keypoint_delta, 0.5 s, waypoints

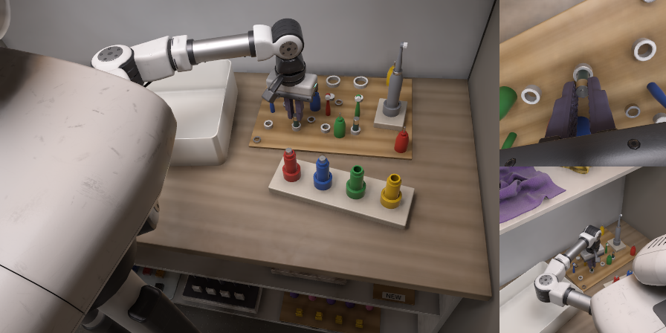R 0 740 733, 1 100 0, -91 1 41, 13. Base. Camera 800, -12 78 61, 99 16 0

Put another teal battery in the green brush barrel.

R499454477489500505511500495 B500500500
